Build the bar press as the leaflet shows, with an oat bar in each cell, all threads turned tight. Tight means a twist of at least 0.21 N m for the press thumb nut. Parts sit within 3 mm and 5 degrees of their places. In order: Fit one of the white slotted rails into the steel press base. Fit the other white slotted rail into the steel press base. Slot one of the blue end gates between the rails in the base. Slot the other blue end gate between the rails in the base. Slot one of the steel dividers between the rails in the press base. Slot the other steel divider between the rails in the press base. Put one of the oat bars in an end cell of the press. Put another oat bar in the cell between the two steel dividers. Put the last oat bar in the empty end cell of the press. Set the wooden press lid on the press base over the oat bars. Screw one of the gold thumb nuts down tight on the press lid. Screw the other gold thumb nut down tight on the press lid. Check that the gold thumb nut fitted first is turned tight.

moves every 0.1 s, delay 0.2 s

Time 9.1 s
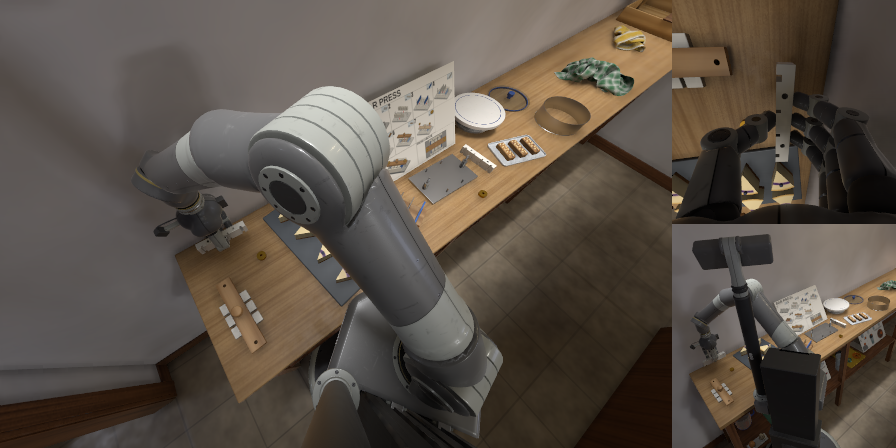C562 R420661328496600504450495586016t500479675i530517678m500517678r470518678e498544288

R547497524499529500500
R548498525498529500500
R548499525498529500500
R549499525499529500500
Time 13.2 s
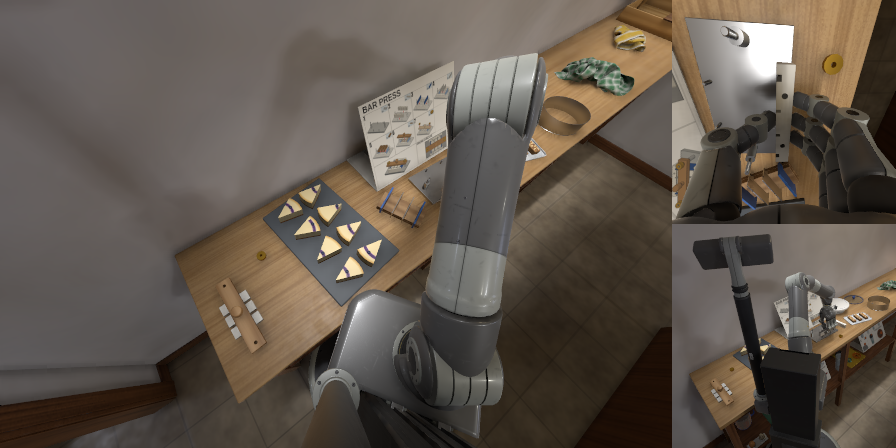C562 R610671386503600495553494416016t500479675i530517678m500517678r470518678e554554322

R499504500500500501500
R499505500
R500506500i500496499r500495498
hold
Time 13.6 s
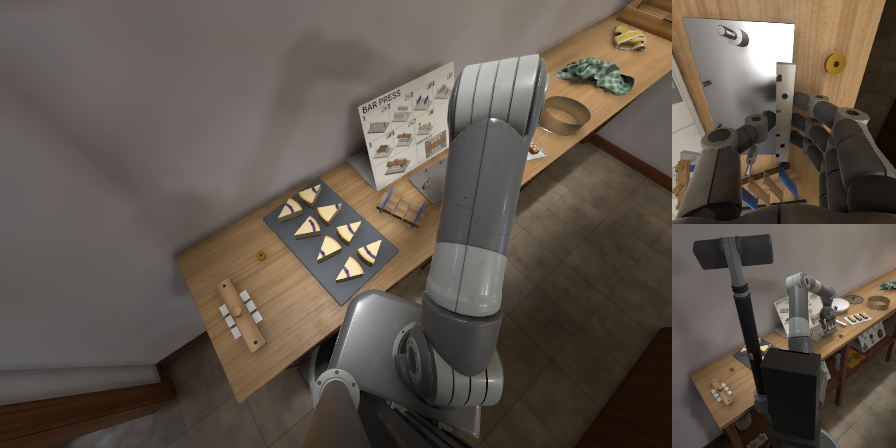C562 R610673386502600496553495415016t500479675i530517678m500517678r470518678e555555323

hold
hold
R500505500
R500509500
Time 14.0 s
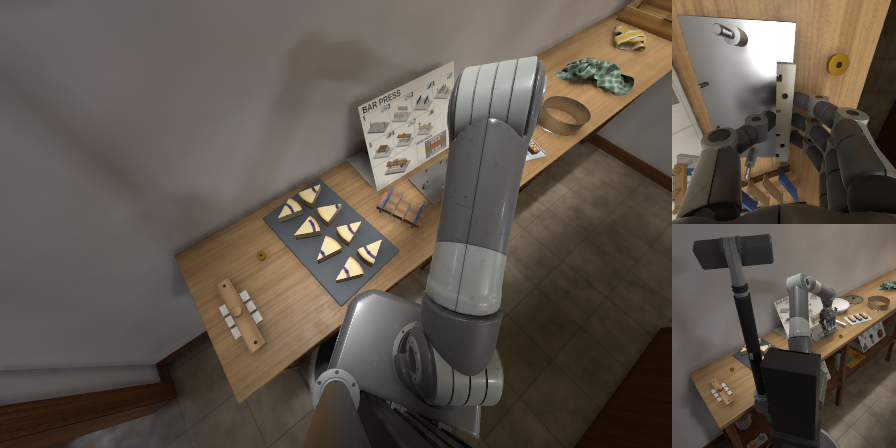C562 R610675386502600496553495415016t500479675i530517678m500517678r470518678e555556323

R499508500
R499505500
hold
hold
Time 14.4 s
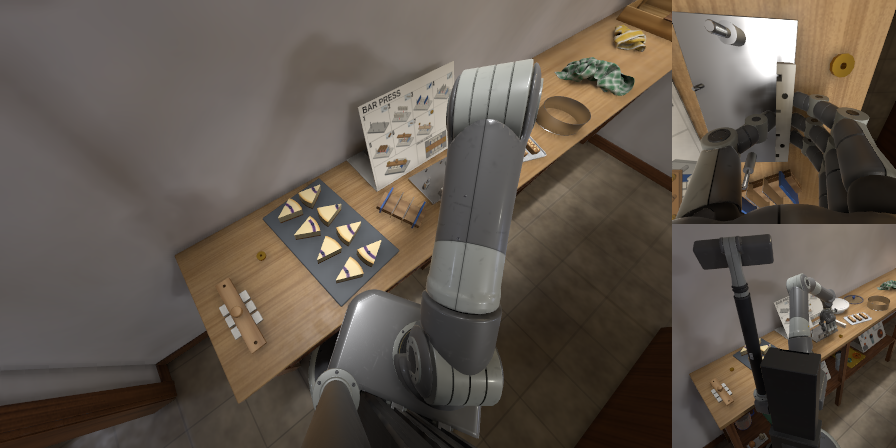C562 R610678386502600496553495415016t500479675i530517678m500517678r470518678e555557324

Rt500506498i500497499m500496499r500497499
R500501499500501500500t500502500i500499500m500499500r500499500
Rt500499500i500501500m500501500r500501500
R500500500500500500500t500498500i500502500m500502500r500502500
R500490500t500497500i500504500m500503500r500503500
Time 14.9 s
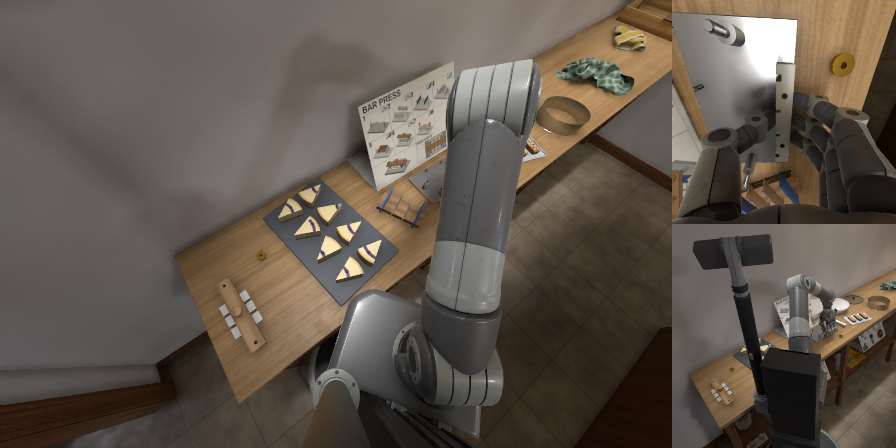C562 R610678387502600496552495415017t500478676i530517678m500518678r470518678e555557325

R500477499t500496500i500505500m500504500r500504500
R500464499t500494500i500507500m500507500r500506500
R500457501t500496500
R500453506502503499500
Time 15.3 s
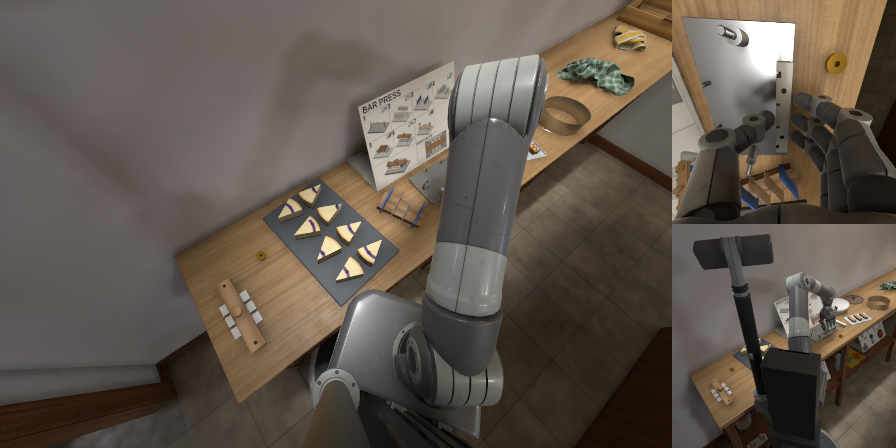C562 R610671386502600496552496415024t500475676i530522678m500521678r470522678e554555323

R500451510505507498500r500502500
R499449514508511497500
R498449518511513496500
R490453520514509496500
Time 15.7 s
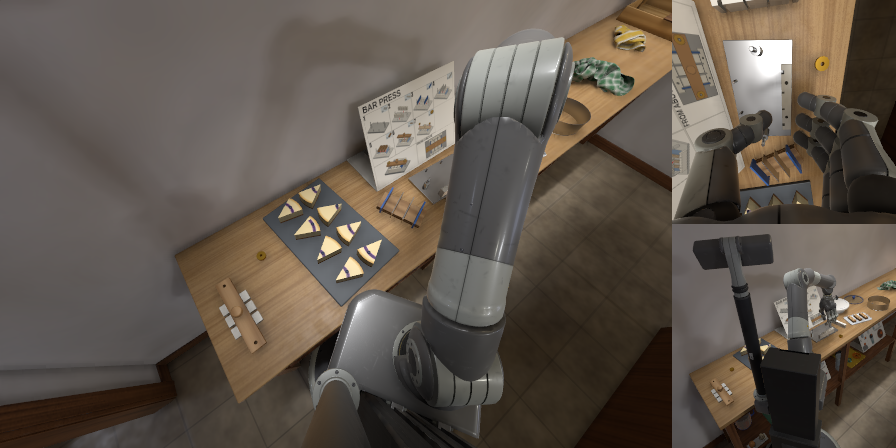C562 R610650389504600502546499411032t500472676i530526678m500526678r470526678e552547316

R479458517514503495500
R464469508512491492500
R452482500509481490500
R447492494506475489500
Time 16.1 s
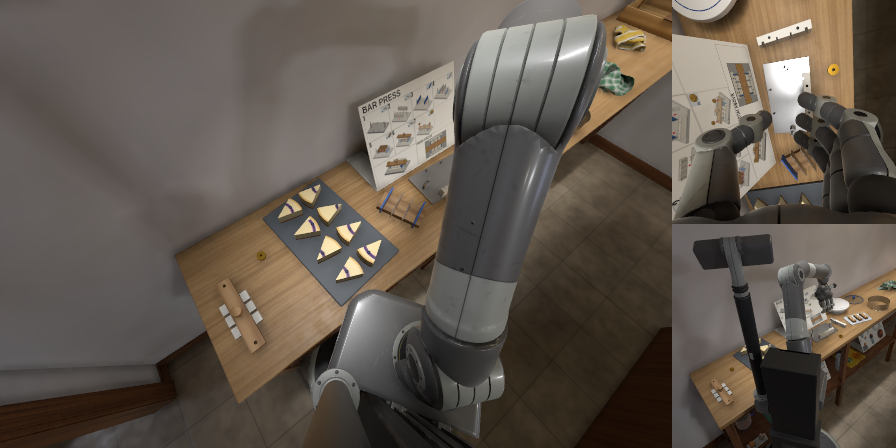C562 R604630398512597521539515409032t500471676i530526678m500526678r470526678e545538305

R449497492503474489500
R451500492501474488500
R452502491501475488500
R452503490500475487500
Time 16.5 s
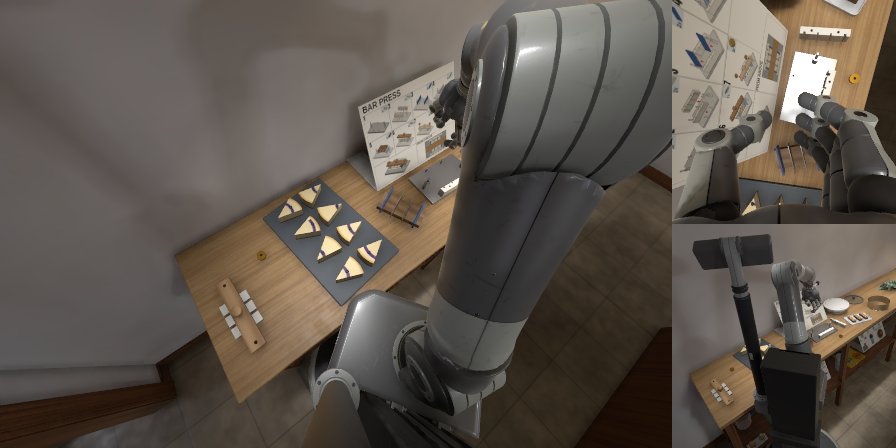C562 R584627396517593533568514428032t500471676i530526678m500526678r470526678e539528287

R453503489500475487500
R453504490499475486500
R453505489499476486500
R453506489499476486500
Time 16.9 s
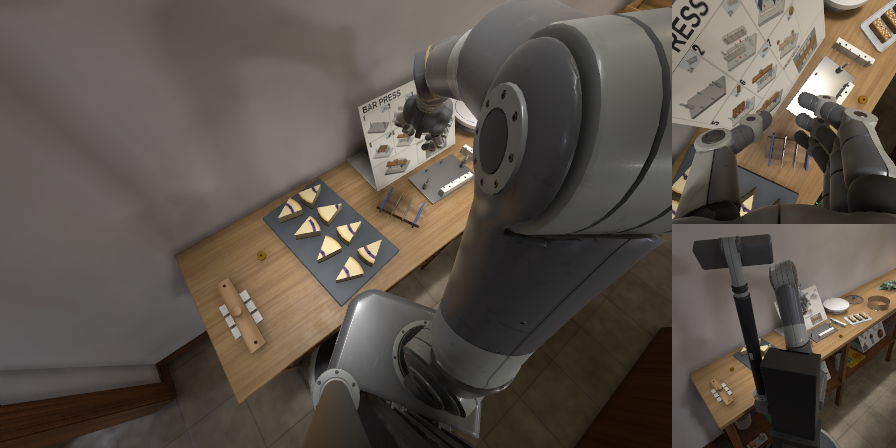C562 R560628391521588543593496464032t500471676i530526678m500526678r470526678e536524275

R454506489498476485500
R454506489498476485500
R454507488498477484500
R455507488497477484500
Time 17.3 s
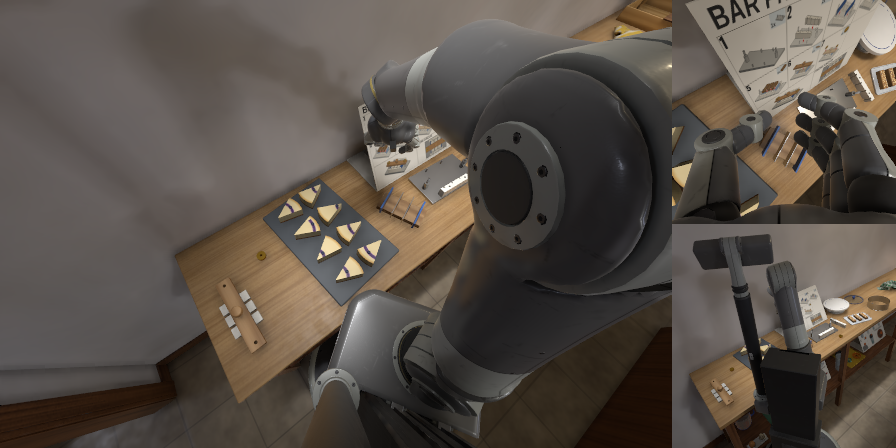C562 R540630387523584549596473500032t500471676i530526678m500526678r470527678e534522268

R455507489497477484500
R456508489497478483500
R458508488497479484500
R464506490497483487500
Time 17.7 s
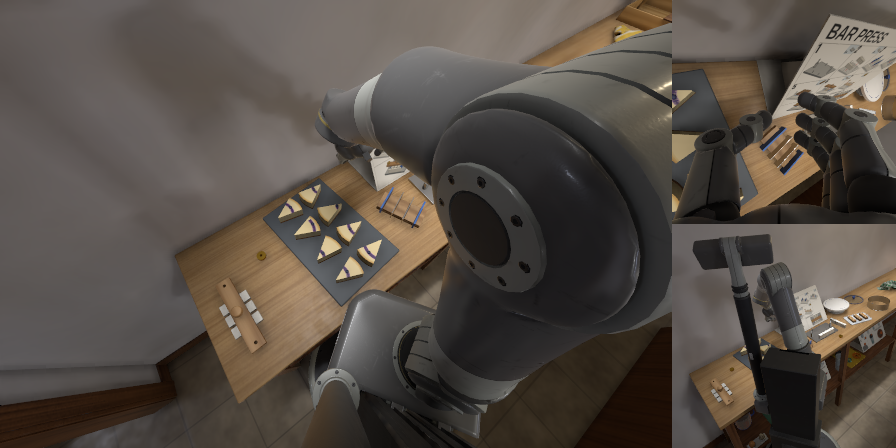C562 R520633382525580555580451534032t500471676i530526678m500526678r470527678e529523266

R475504493498488490500
R487502497499494495500
R496501499500498499500
R501500500
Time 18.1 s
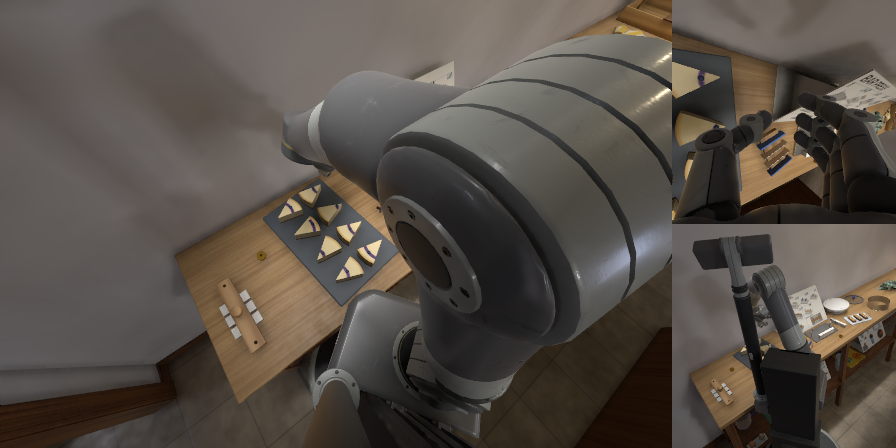C562 R506636378527577558560439552032t500471676i530526678m500526678r470527678e522524266

hold
hold
hold
B500500497
B500500490
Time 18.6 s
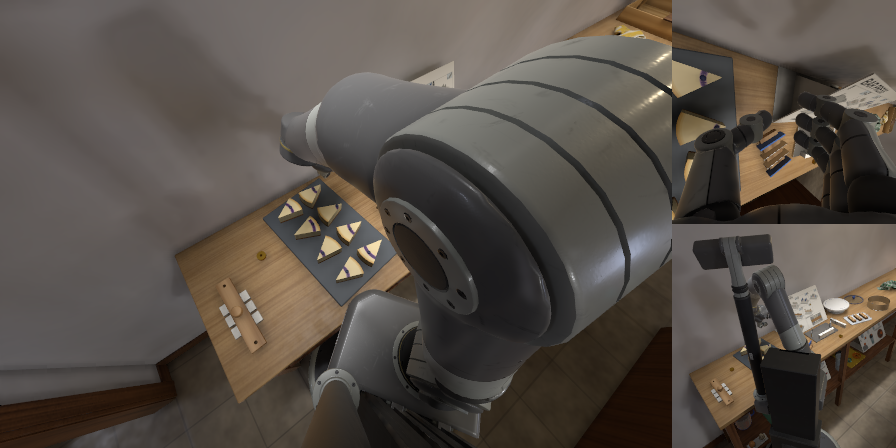C562 R506636378527577558560439552032t500471676i530526678m500526678r470527678e522525266

B500500478
B500500467
B500500456
R501500500 B500500447
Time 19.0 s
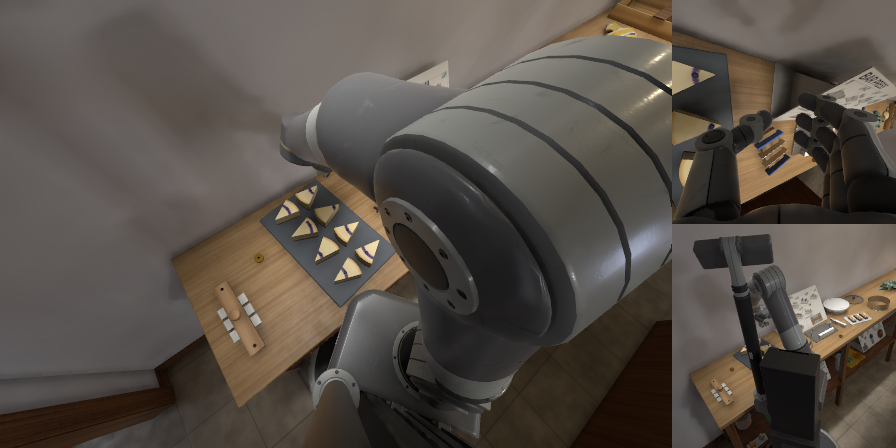C562 R506636378527577558560439552032t500471676i530526678m500526678r470527678e522525266

R502500501 B500500439
B500500433
B500500428
B500500424
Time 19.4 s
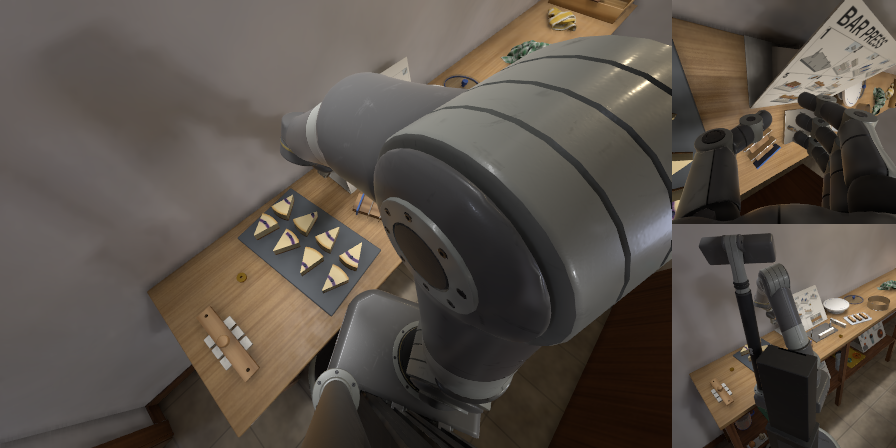C562 R506636378527577558560439552032t500471676i530526678m500526678r470527678e522525266

B500500423
B500500423
B500500425
B500500429
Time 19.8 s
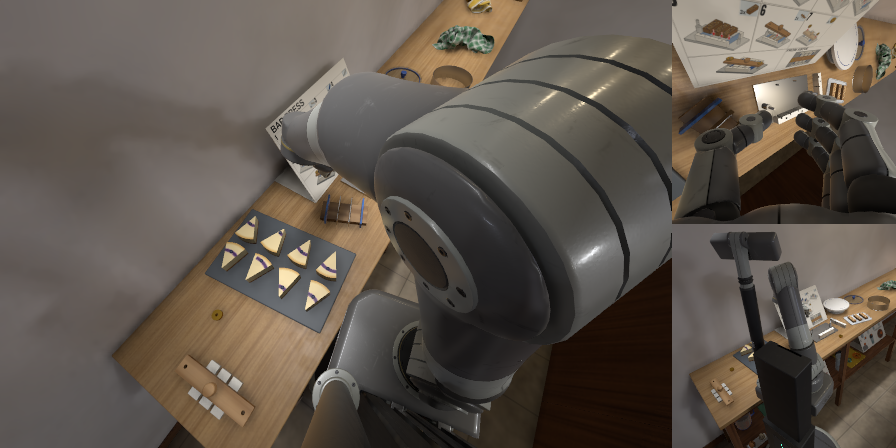C562 R506636378527577558560439552032t500471676i530526678m500526678r470527678e522525266

B500500434
B500500441
B500500449
B500500459
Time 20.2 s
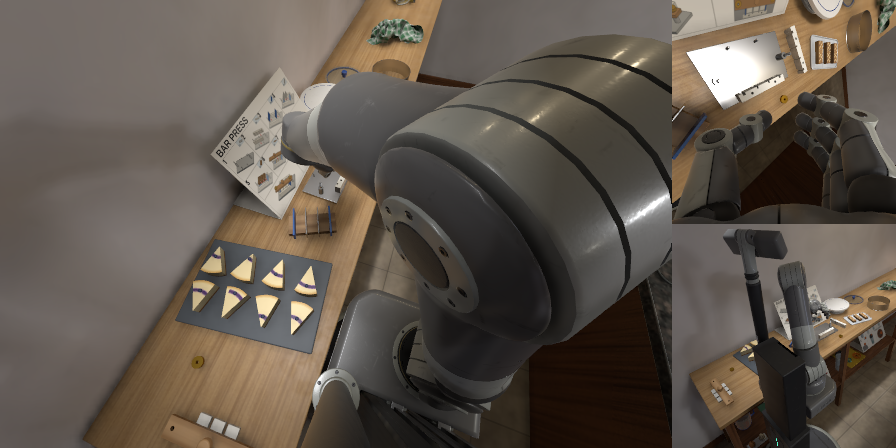C562 R506636378527577558560439552032t500471676i530526678m500526678r470527678e522525266

R499500499 B500500469
B500500480
hold
R499499499
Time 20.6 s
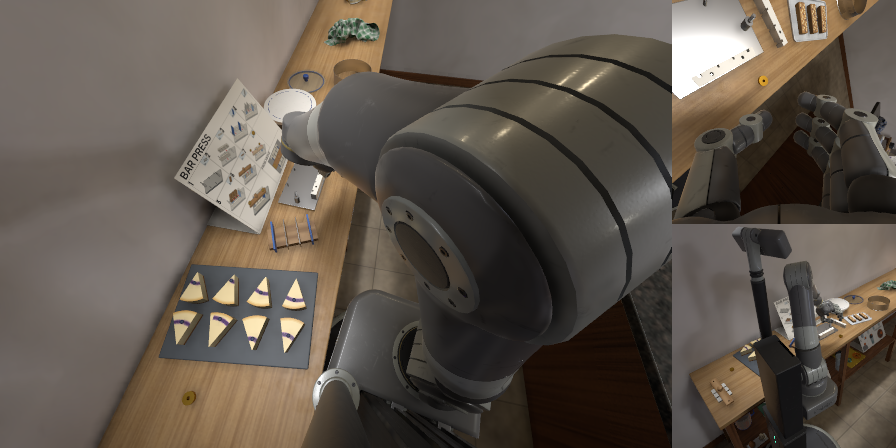C562 R506636378527577558560439552032t500471676i530526678m500526678r470527678e522525266

hold
R500500500
hold
hold
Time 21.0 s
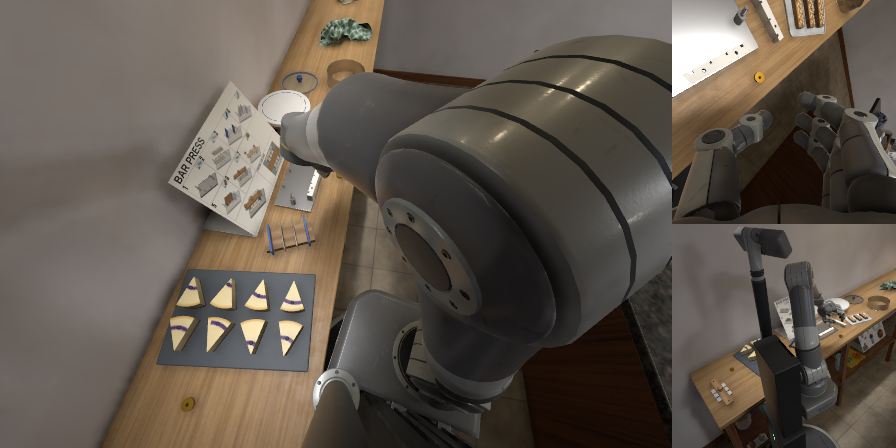C562 R506636378527577558560439552032t500471676i530526678m500526678r470527678e522524266

hold
B502500498
B509500493
B520500486
B531499478
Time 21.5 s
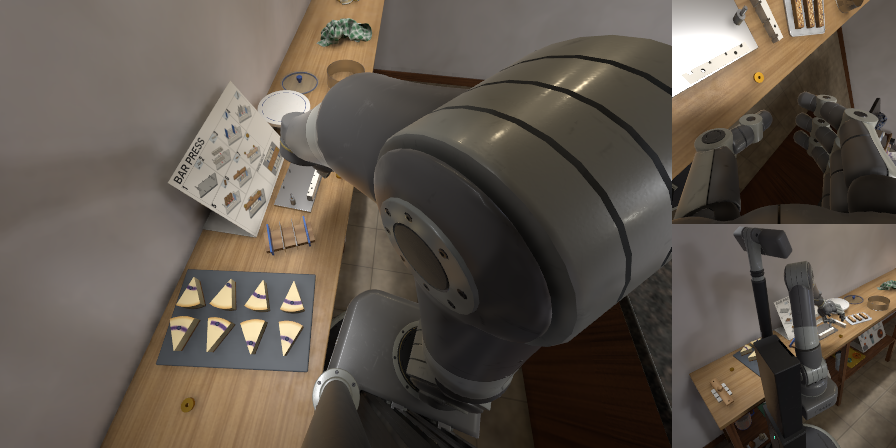C562 R506636378527577558560439552032t500471676i530526678m500526678r470527678e522525266

B541499470
B549498465
R501500501 B556498461
R502500501 B562498458
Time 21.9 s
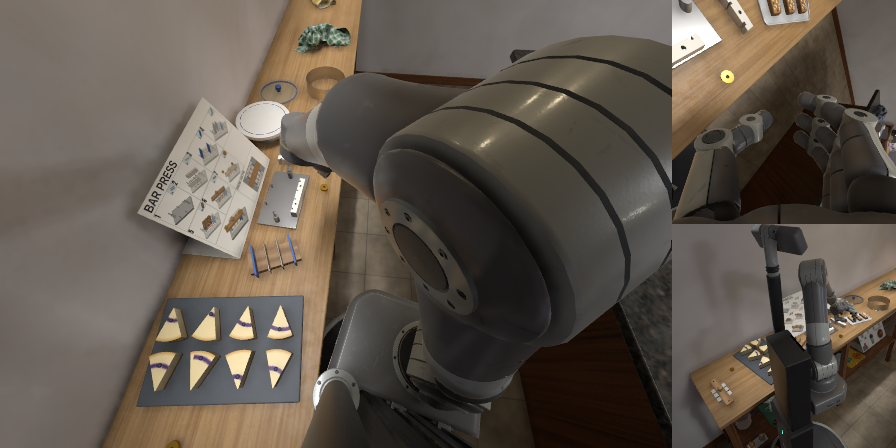C562 R506636378527577558560439552032t500471676i530526678m500526678r470527678e521525263

B565497455
B565497452
R501500500 B564497455
B561498458
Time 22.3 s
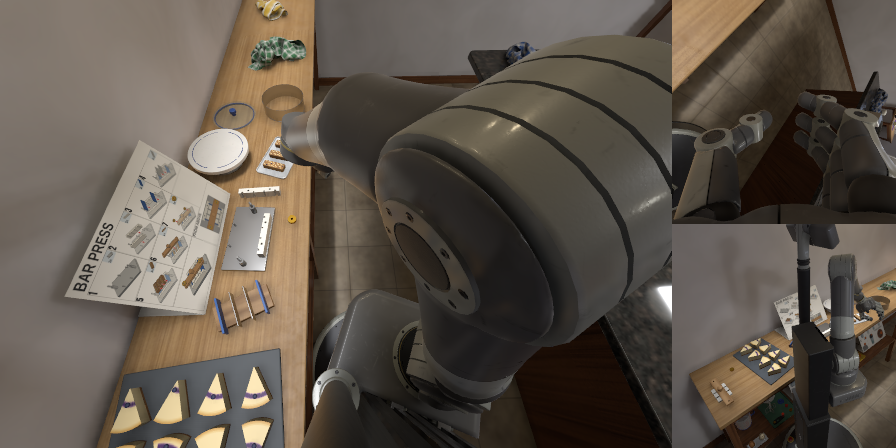C562 R506636378527577558560439552032t500471676i530526678m500526678r470527678e520524262

B557498461
B550498464
B542499470
B532499478
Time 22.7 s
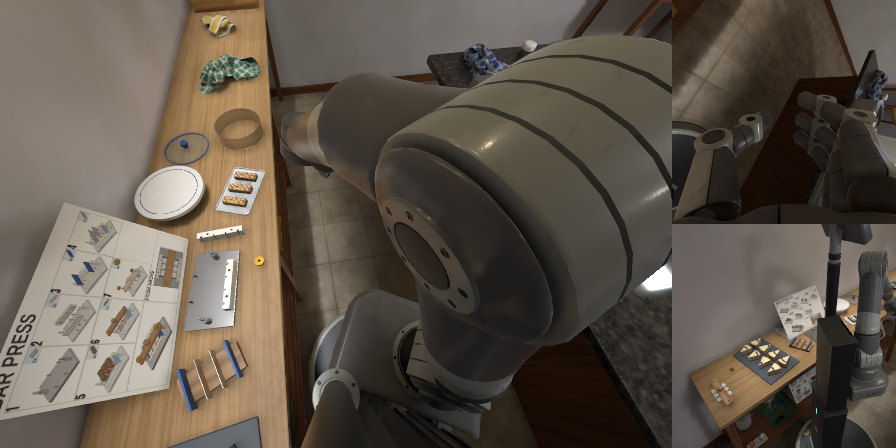C562 R506636378527577558560439552032t500471676i530526678m500526678r470527678e521525262

B522499484
R498499498 B510499493
R498499498 B502500501
B499500507
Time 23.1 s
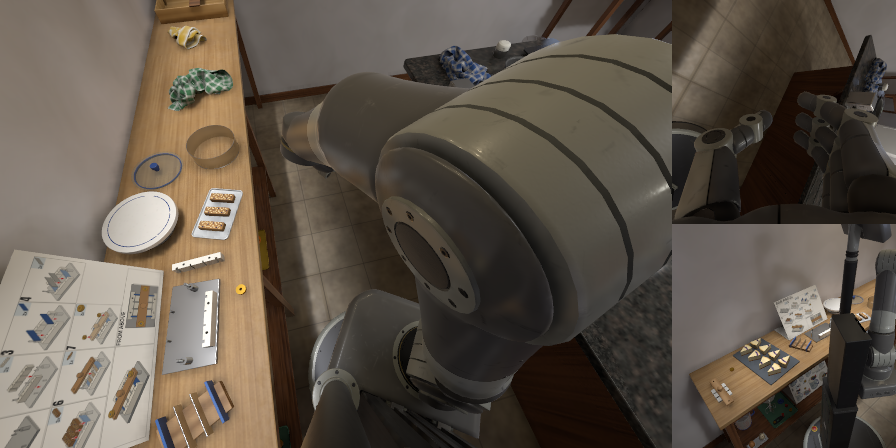C562 R506636378527577558560440553032t500471676i530526678m500526678r470527678e521525264

B500500513
B500500520
B500500527
B500500533
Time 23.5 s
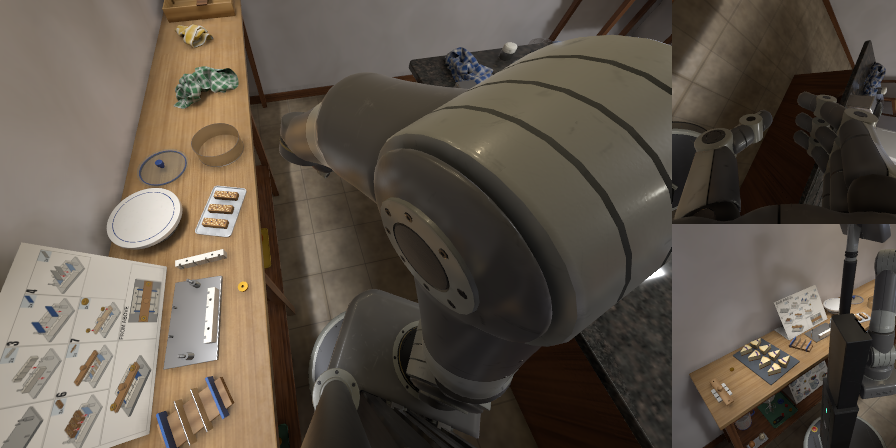C562 R506636378527577558560439552032t500471676i530526678m500526678r470527678e522525266

R499500499 B500500539
B500500544
B500500550
B500500555
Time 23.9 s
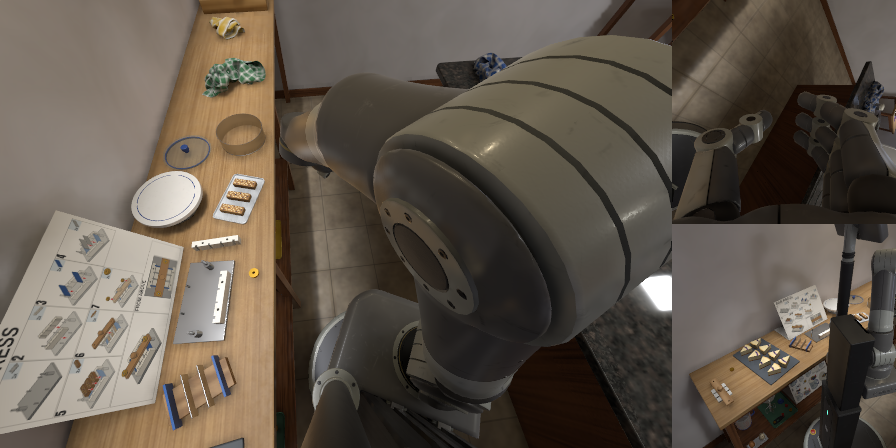C562 R505636378527577558560439552032t500471676i530526678m500526678r470527678e522525266

B500500560
B500500565
B500500569
R499499500 B500500572
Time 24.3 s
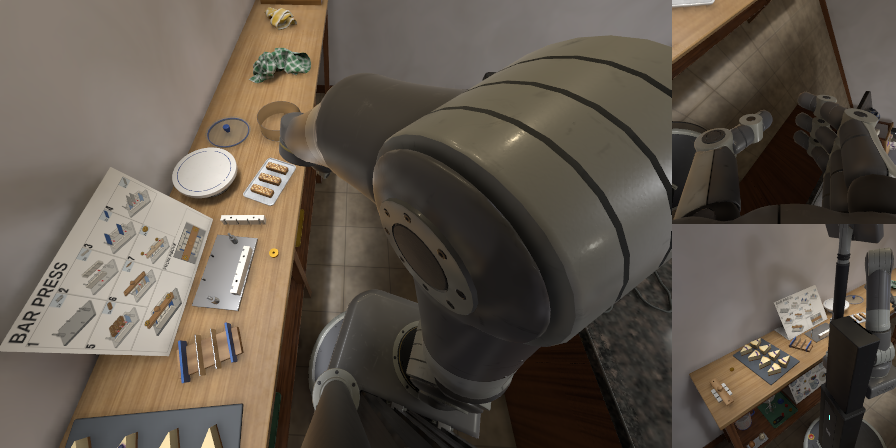C562 R505636378527577558560439552032t500471676i530526678m500526678r470527678e522525266

B500500575
B500500578
R500500499 B500500580
B500500582
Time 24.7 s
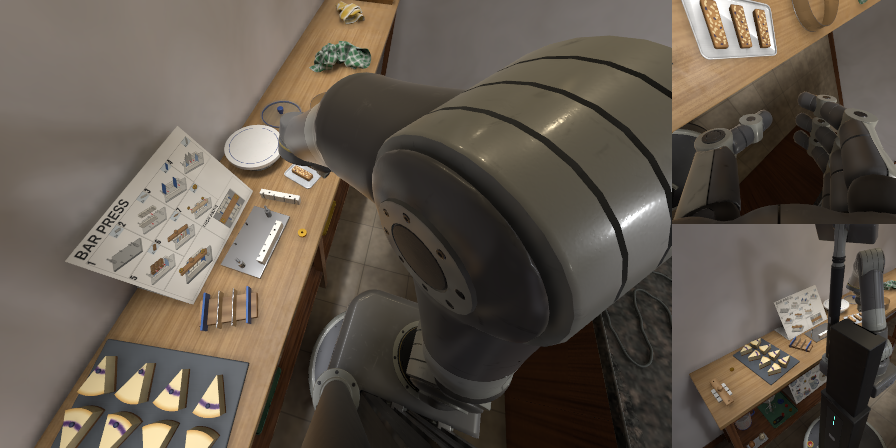C562 R505636378527577558560439552032t500471676i530526678m500526678r470527678e523525266

B500500583
B500500584
B500500584
B500500584
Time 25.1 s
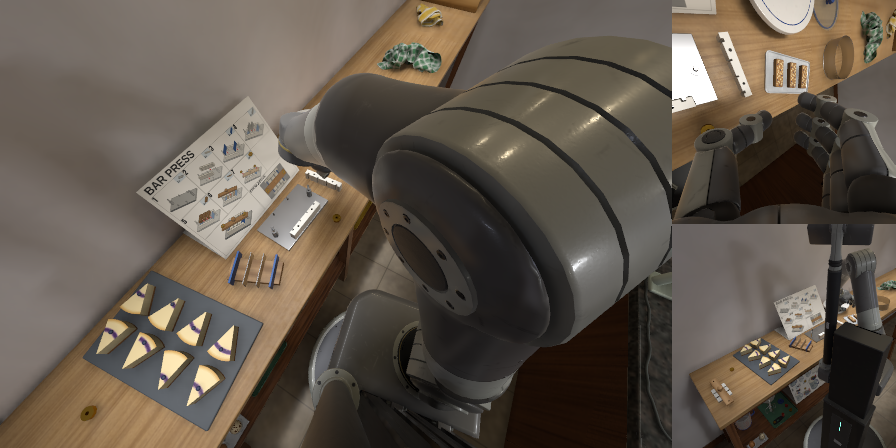C562 R505636378527577558560439552032t500471676i530526678m500526678r470527678e523525266

B500500583
B500500582
B500500580
B500500577
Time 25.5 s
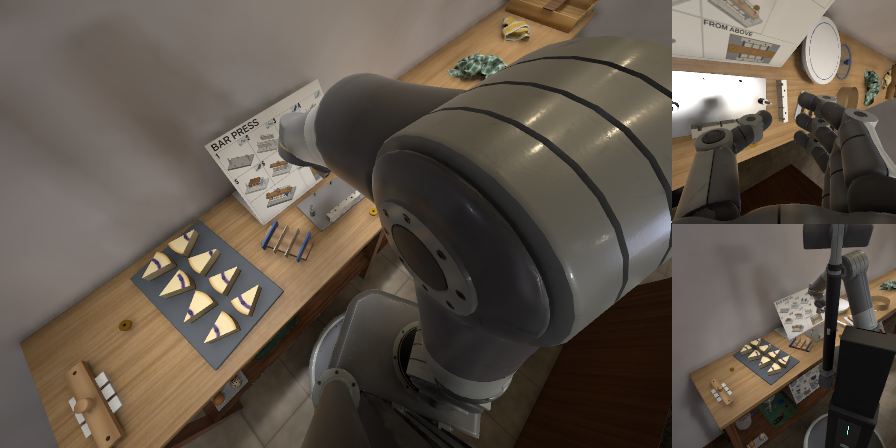C562 R505636378527577558560439552032t500471676i530526678m500526678r470527678e523525266

B500500574
B500500571
B500499568
B500499563
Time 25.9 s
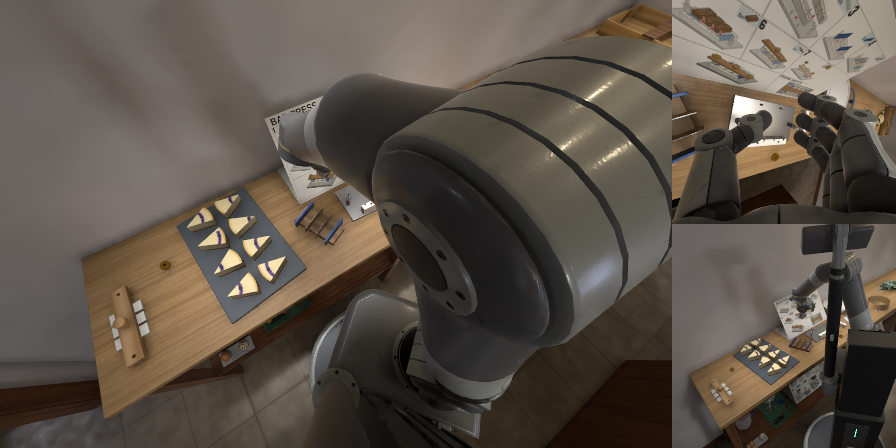C562 R505636378527577558560439552032t500471676i530526678m500526678r470527678e523525266

R501500500 B500499558
B500499553
B500499549
B501499543
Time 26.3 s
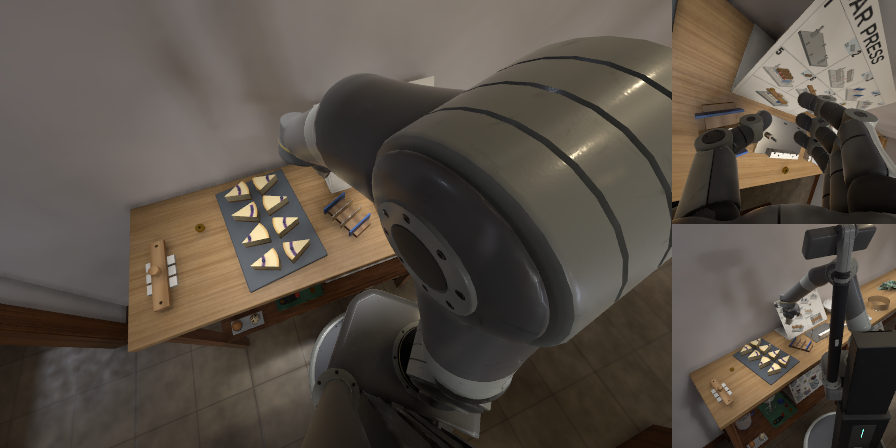C562 R505636378527577558560439552032t500471676i530526678m500526678r470527678e522525266

R501500500 B501499537
B500499531
B500499525
B500499518
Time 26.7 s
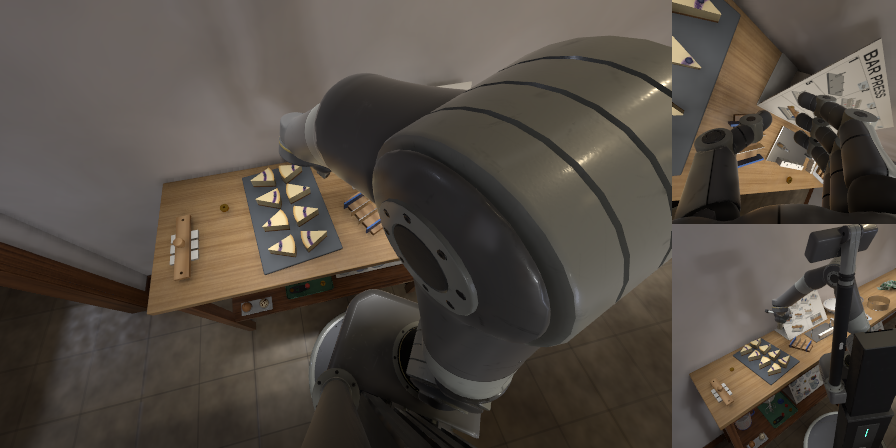C562 R505636378527577558560439552032t500471676i530526678m500526678r470527678e522525266

R502500501 B500499512
hold
hold
R500500500
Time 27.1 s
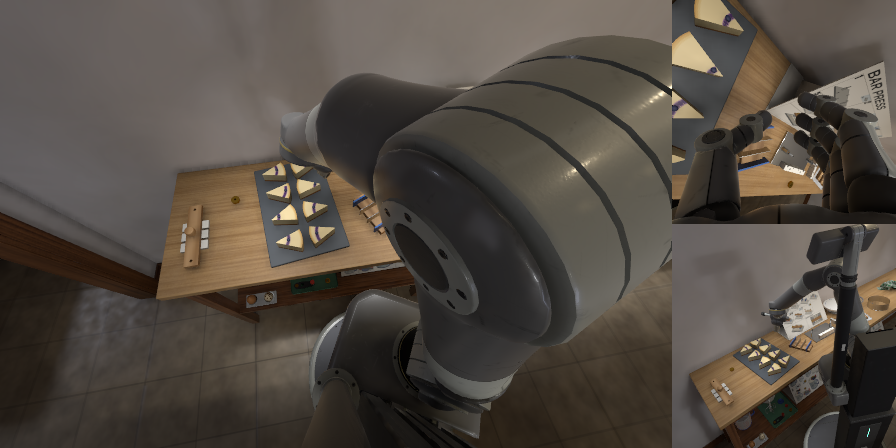C562 R506636378527577558560439552032t500471676i530526678m500526678r470527678e522525266

hold
hold
R509501504499500503500 B500500500
R520503509498501507500
R532505514497501510500
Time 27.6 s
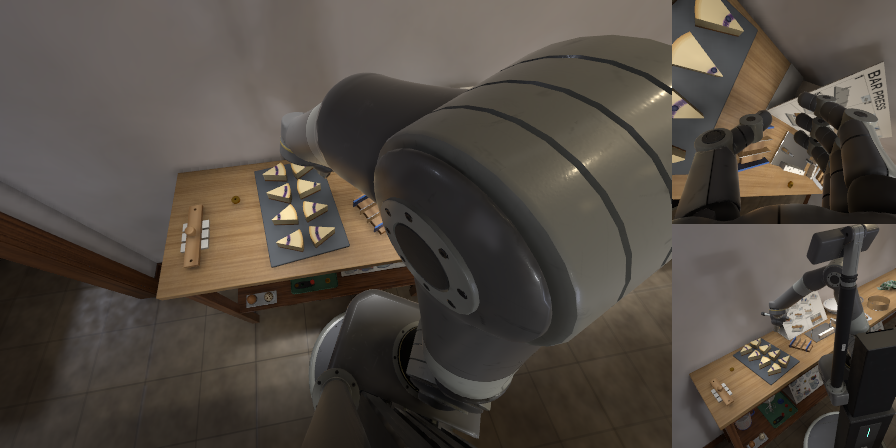C562 R506636378526577558560440553032t500471676i530526678m500526678r470527678e522525266

R539507516497502511500
R542507516497502511500e516499510
R542506515497502511500e514500511
R543506513497503510500e513501513
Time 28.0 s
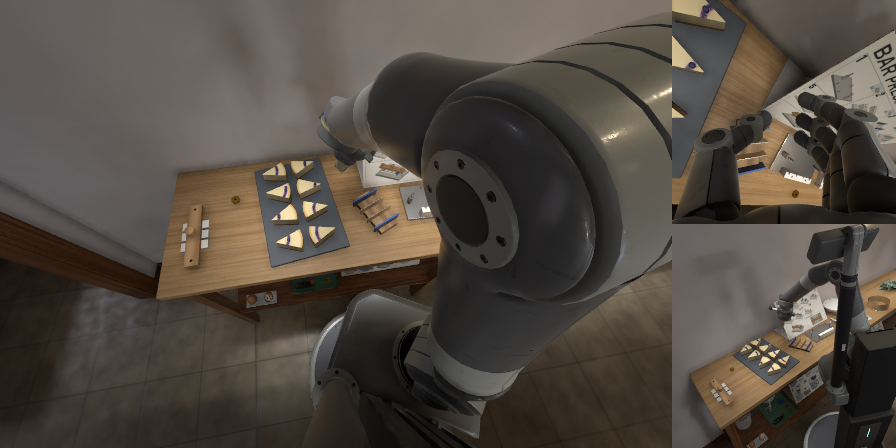C562 R518638383518582555568450553032t500471676i530526678m500526678r470527678e528524269

R546507512497504508500e512502515
R548508510497504507500e511503516
R549508508497504507500e509504517
R550508506498504505500e510504517
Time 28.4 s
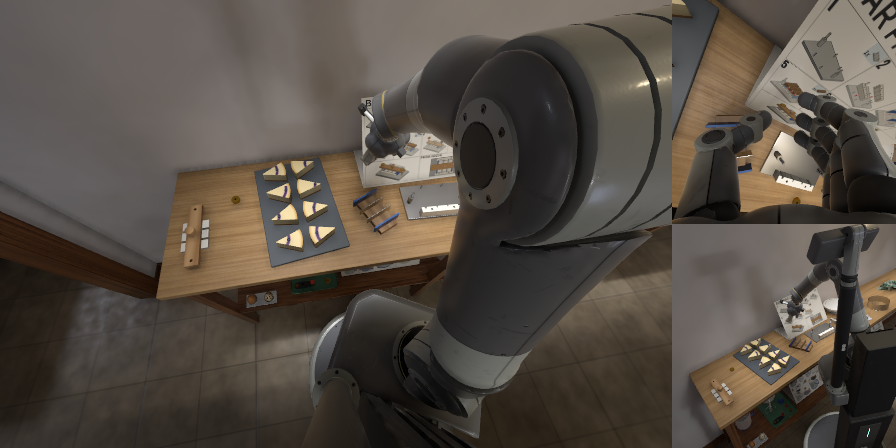C562 R540642390508587549578464551032t500471676i530526678m500526678r470527678e534524275

R552508504498505503500
R555509502499506502500
R556509500499507501500
R556509498499507499500
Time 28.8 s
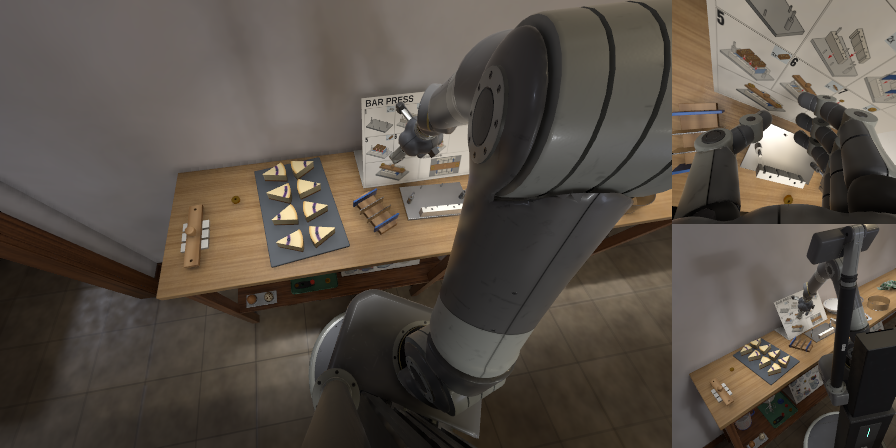C562 R559645392505589546583471547032t500471676i530526678m500526678r470527678e538526282

R555509496499507498500
R555509494498507498500
R556509493497507499500
R555510491496508500500
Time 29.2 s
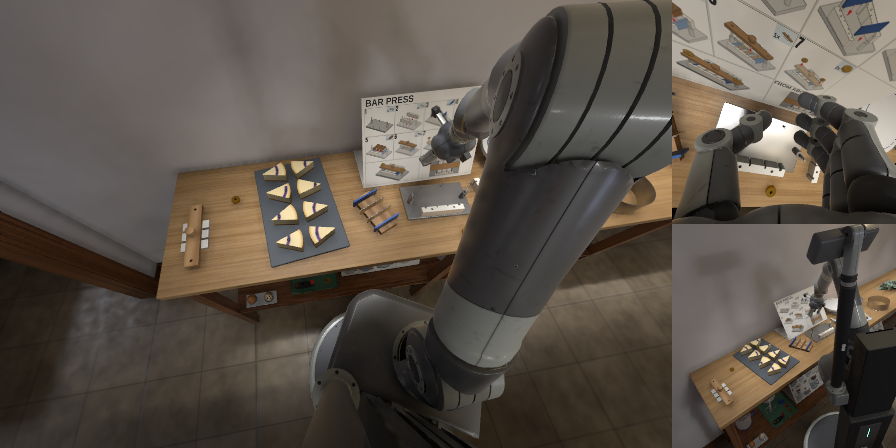C562 R587650391511590543588471538032t500471676i530526678m500526678r470527678e546528289

R554510488493508502500
R553510485490507503500
R552510480486508504500
R548513477482508506500
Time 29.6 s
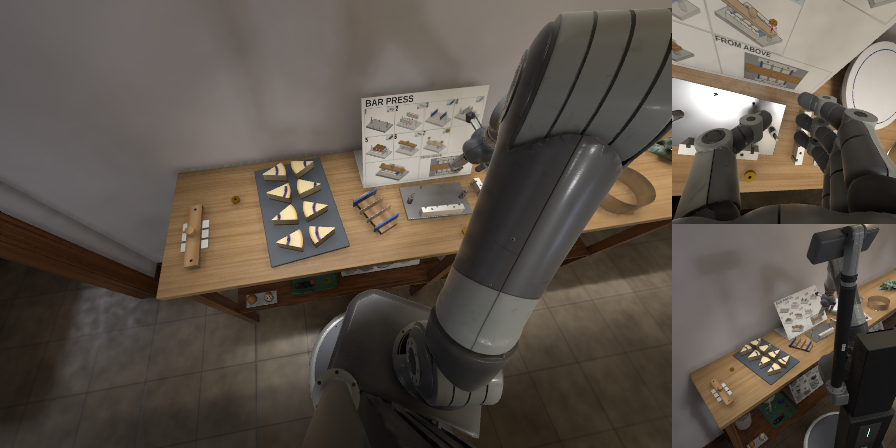C562 R611654386513593534592476530032t500471676i530526678m500526678r470527678e553532297

R541519478482507506500
R534526480485506505500
R520528487490504504500
R509524494495501502500e507519517
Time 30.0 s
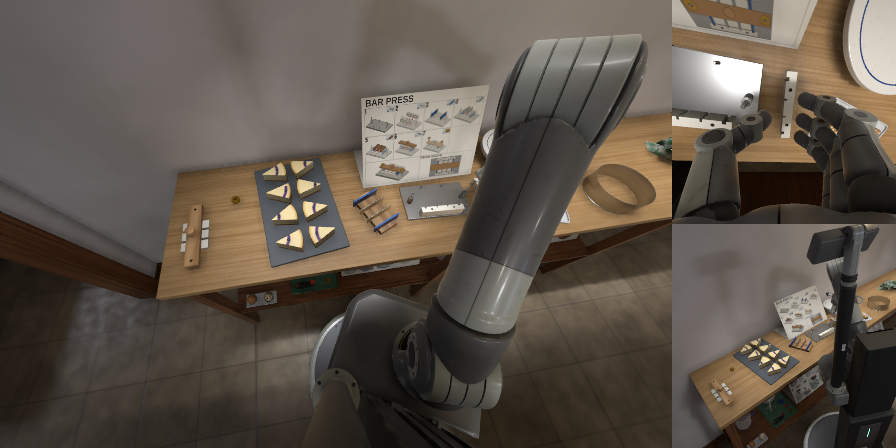C562 R631662376507599508597491524032t500471676i530526678m500526678r470527678e561543310

R502514498498500500500e500510509
hold
hold
hold
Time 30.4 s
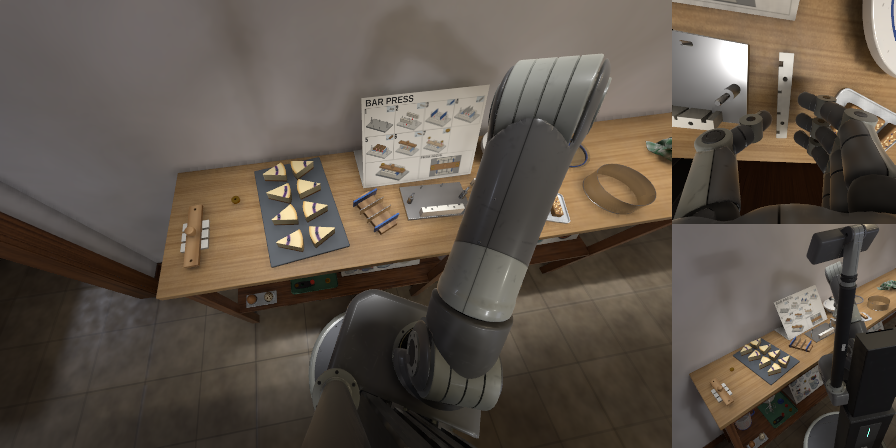C562 R635670373505600501597495522032t500471676i530526678m500526678r470527678e566551318

R500509500
R501517500500501500500
R501520500
R501518500
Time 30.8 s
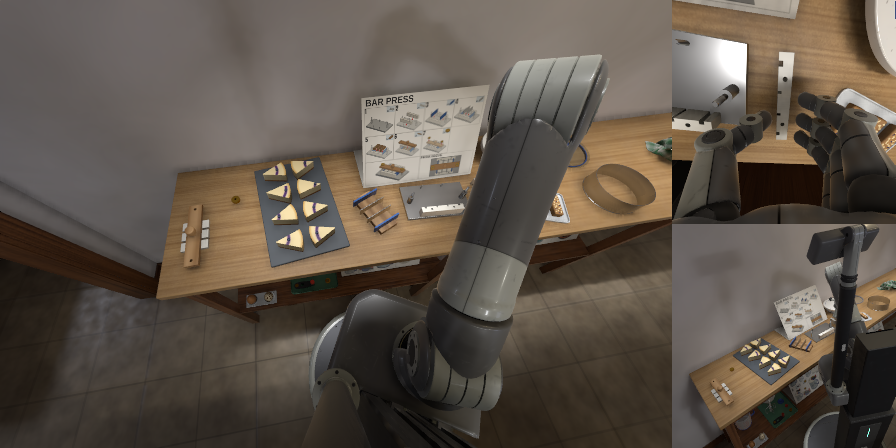C562 R635673373505600501597495522032t500471676i530526678m500526678r470527678e567552318

R500515499
R500512499
R500507500
hold
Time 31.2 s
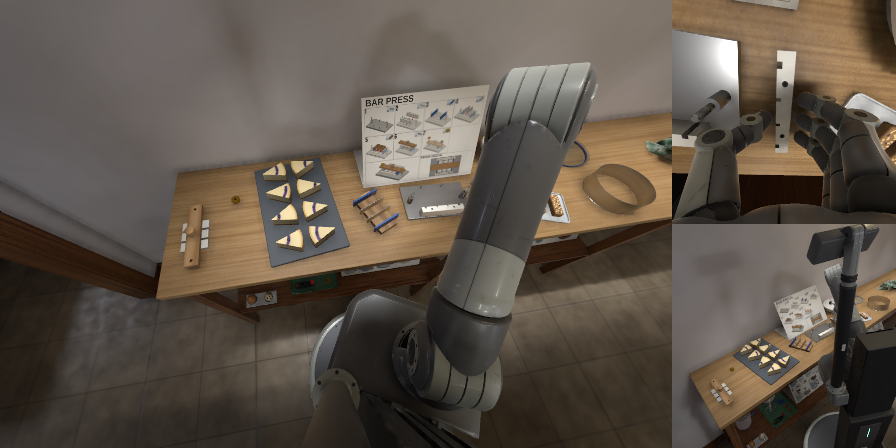C562 R635680373505600501598495521032t500471676i530526678m500526678r470527678e568555321

hold
hold
Rt500505500i500495500m500494500r500495500
hold
Rt500505500i500495500
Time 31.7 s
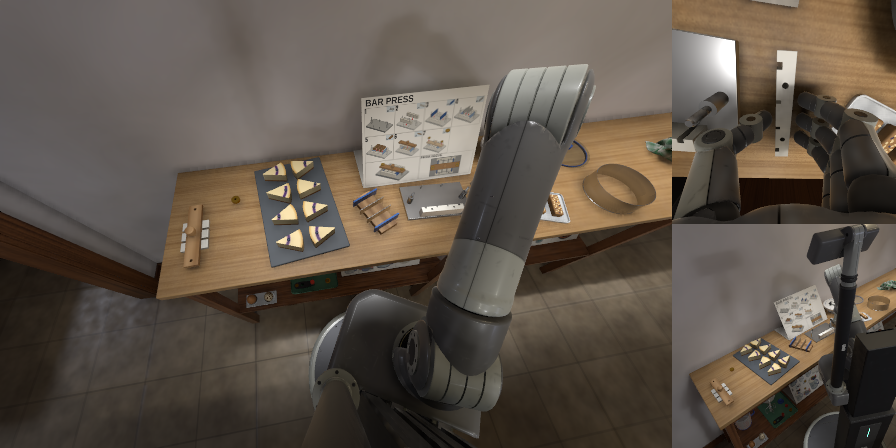C562 R635681373505600501598495521032t500471676i530526678m500526678r470526678e568556322

Rt500505500i500495500m500494500r500495500
Rt500505500i500495500m500494500r500495500
Rt500505500i500495500m500494500r500495500
Rt500500499i500494500m500499500r500495500
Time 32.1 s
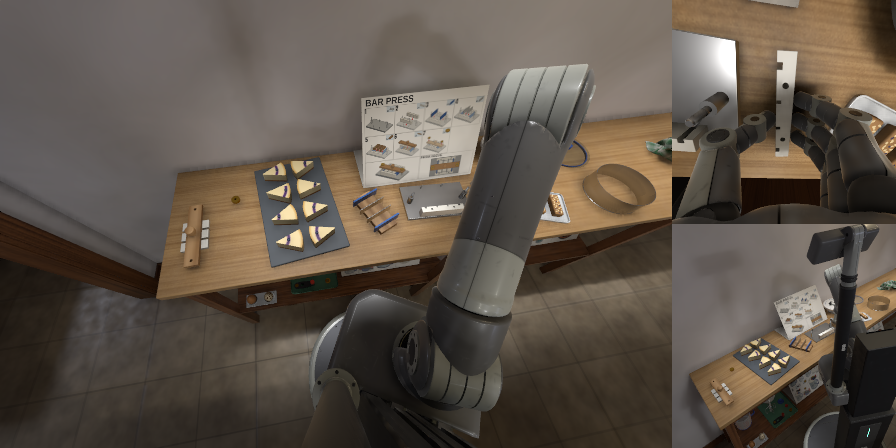C562 R635681373505600501598495521019t500477676i530520678m500519678r470520678e568556322

Rt500504498i500498499m500497498r500499499
Rt500509497i500497498m500495498r500497499
Rt500515495i500496498m500493498r500496498
Rt500515495i500494498m500493498r500494498
Rm500492497
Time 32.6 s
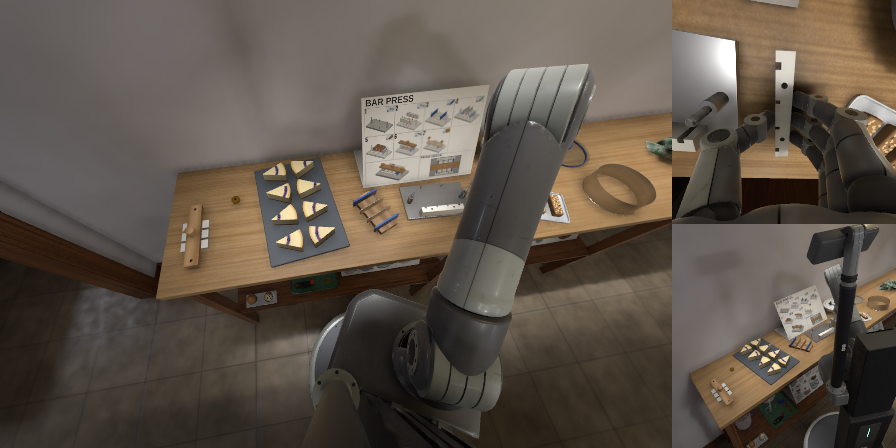C562 R635681373505600501598495521016t500478676i530517678m500517678r470518678e568556322

R500494500
R500485500
R500473500
R499463500500499500500
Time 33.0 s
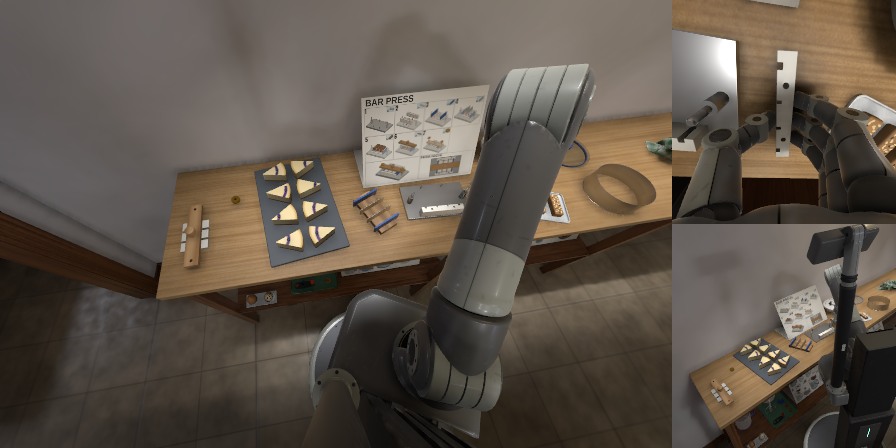C562 R635680373505600501598495521015t500479676i530518678m500518678r470518678e568556321

R493461502500493500500
R482467505500483500500
R475476508499476501500
R472483509499473501500
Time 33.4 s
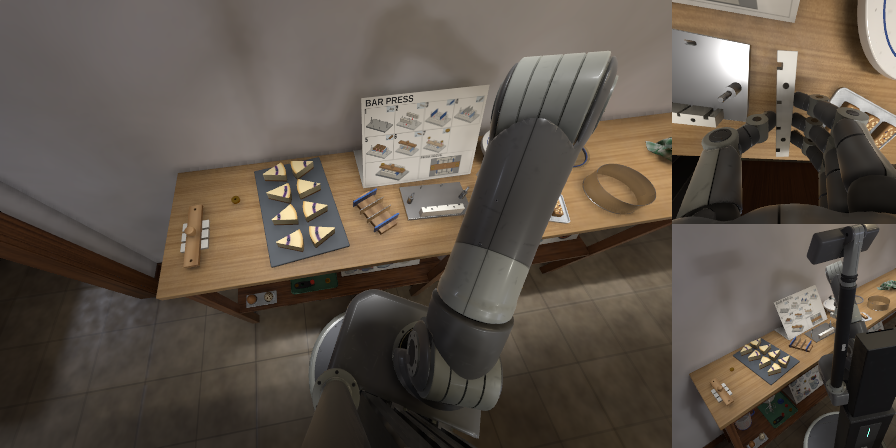C562 R634666374505600502597495525015t500479676i530518678m500518678r470518678e565549316

R472489509499473501500
R472492509500473501500
R472494510500472501500
R473496509500472500500
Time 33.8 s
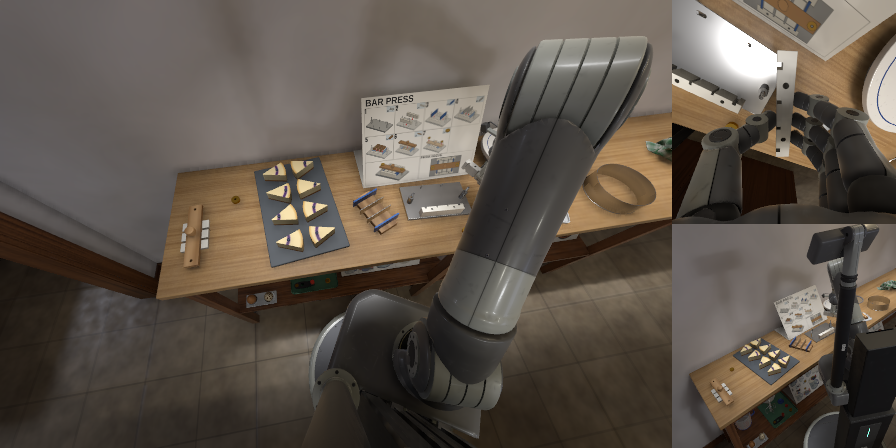C562 R622658377504600502579496561015t500479676i530518678m500518678r470518678e562543310

R472496509500473500500
R472497508500473501500
R472498509500473501500
R472501509500473500500
